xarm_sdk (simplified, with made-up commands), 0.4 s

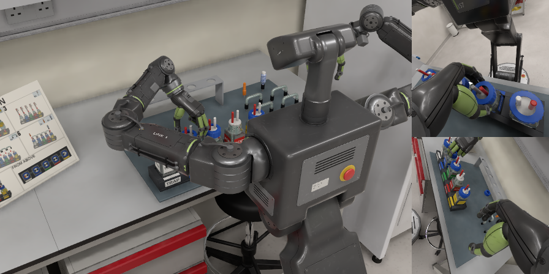R 310 -299 283, 1 0 -100, 70 72 1, 60, tips 14 9 124, 23 84 126, 7 85 125, -10 41 66, -21 39 60. L 401 143 151, -15 16 -98, 75 67 -1, 48, tips 16 -13 124, 24 -76 125, 7 -76 125, -10 -43 56, -22 -42 51. Base. Camera -669 663 1038, 70 -38 -60, -49 -87 -2
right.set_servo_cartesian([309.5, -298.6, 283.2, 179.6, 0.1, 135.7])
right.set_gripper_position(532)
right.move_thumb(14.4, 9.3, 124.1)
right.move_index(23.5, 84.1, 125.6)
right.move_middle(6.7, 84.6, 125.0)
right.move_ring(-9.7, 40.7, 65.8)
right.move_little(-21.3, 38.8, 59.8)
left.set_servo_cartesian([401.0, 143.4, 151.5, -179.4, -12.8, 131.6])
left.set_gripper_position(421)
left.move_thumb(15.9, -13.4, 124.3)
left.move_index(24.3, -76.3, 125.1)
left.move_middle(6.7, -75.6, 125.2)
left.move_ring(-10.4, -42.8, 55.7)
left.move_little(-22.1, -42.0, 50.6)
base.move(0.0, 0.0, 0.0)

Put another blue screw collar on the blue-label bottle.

right.set_servo_cartesian([310.2, -298.8, 282.8, 179.7, 0.1, 135.7])
right.set_gripper_position(531)
right.move_thumb(14.5, 9.3, 124.1)
right.move_index(23.4, 83.9, 125.6)
right.move_ring(-9.7, 40.8, 65.1)
right.move_little(-20.6, 38.9, 59.1)
left.set_servo_cartesian([401.4, 142.9, 149.9, -179.4, -12.8, 131.5])
left.set_gripper_position(498)
left.move_thumb(16.0, -8.3, 124.4)
left.move_index(24.5, -81.8, 125.2)
left.move_middle(6.8, -81.2, 125.2)
left.move_ring(-10.6, -43.1, 55.6)
left.move_little(-21.3, -41.1, 51.0)
